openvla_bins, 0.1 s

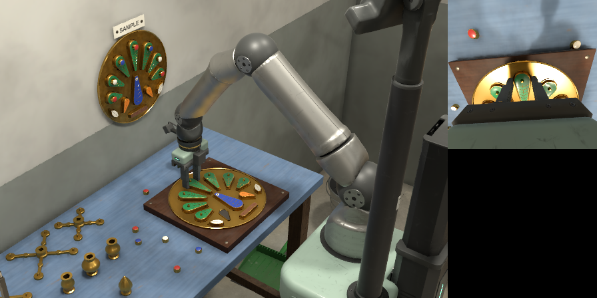R -96 91 1821, 0 83 56, 61 -44 66, 38. Camera 1124, 0 -83 -55

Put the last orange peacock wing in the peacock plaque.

128 124 125 128 128 128 112
